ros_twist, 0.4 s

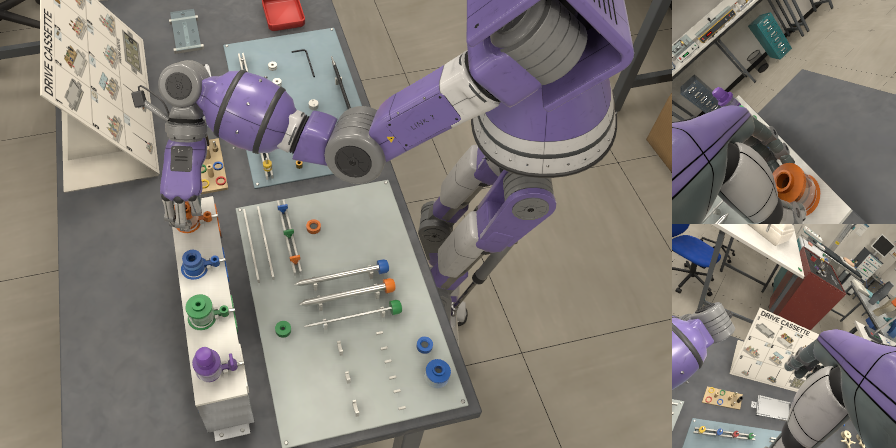R 355 3 479, 0 0 -100, 100 0 0, 96, tips 15 -12 123, 21 106 124, 4 106 125, -13 107 122. L 524 264 156, 0 1 -100, 5 -100 -1, 35, tips 15 -20 124, 24 -70 125, 6 -70 125, -10 -40 65. Base. Camera 191 944 1141, 6 -57 -82, -99 -11 0

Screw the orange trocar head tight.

right_twist: {linear: {x: 0.000, y: 0.000, z: 0.000}, angular: {x: 0.00, y: 0.00, z: 0.00}}
right_gripper: {position: 0.096}
right_thumb: {thumb_x: 0.000, thumb_y: 0.000, thumb_z: 0.000}
right_index: {index_x: 0.000, index_y: 0.000, index_z: 0.000}
right_middle: {middle_x: 0.000, middle_y: 0.000, middle_z: 0.000}
right_ring: {ring_x: 0.000, ring_y: 0.000, ring_z: 0.000}
left_twist: {linear: {x: 0.000, y: 0.000, z: 0.000}, angular: {x: -0.02, y: 0.00, z: -0.35}}
left_gripper: {position: 0.018}
left_thumb: {thumb_x: 0.003, thumb_y: -0.033, thumb_z: -0.011}
left_index: {index_x: -0.002, index_y: 0.019, index_z: -0.006}
left_middle: {middle_x: 0.000, middle_y: 0.019, middle_z: -0.007}
left_ring: {ring_x: 0.000, ring_y: 0.002, ring_z: -0.011}
cmd_vel: {linear: {x: 0.000, y: 0.000}, angular: {z: 0.000}}
